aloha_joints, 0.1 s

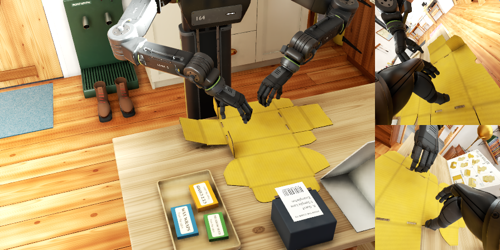R joints 79 33 -83 81 96 -53 -26, 588 -63 98, 2 3 -100, 38 92 3, 56, tips 12 5 105, 18 73 105, 3 74 105, -11 74 102, -24 76 91. L joints 68 46 -75 103 89 -53 -24, 505 81 79, 3 -6 -100, -27 96 -7, 52, tips 13 -7 105, 18 -72 105, 4 -71 105, -10 -73 102, -23 -74 92. Torso joints 671. Base. Camera 1597 -351 896, -78 11 -62, 19 98 -7
[1.184, 0.797, -1.316, 1.790, 1.562, -0.930, -0.425, 0.65, 0.013, -0.007, 0.105, 0.018, -0.072, 0.105, 0.004, -0.071, 0.105, -0.010, -0.073, 0.102, -0.023, -0.074, 0.092, 1.376, 0.585, -1.452, 1.420, 1.674, -0.925, -0.450, 0.69, 0.012, 0.005, 0.105, 0.018, 0.073, 0.105, 0.003, 0.074, 0.105, -0.011, 0.074, 0.102, -0.024, 0.076, 0.091, 0.671, 0.000, 0.000, 0.000]

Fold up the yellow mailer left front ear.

[1.100, 1.053, -1.257, 1.961, 1.620, -0.804, -0.430, 0.65, 0.013, -0.007, 0.105, 0.018, -0.072, 0.105, 0.004, -0.071, 0.105, -0.010, -0.072, 0.102, -0.023, -0.074, 0.092, 1.383, 0.560, -1.485, 1.588, 1.618, -0.943, -0.351, 0.44, 0.013, 0.023, 0.104, 0.018, 0.061, 0.104, 0.003, 0.067, 0.104, -0.011, 0.073, 0.102, -0.024, 0.075, 0.091, 0.671, 0.000, 0.000, 0.000]
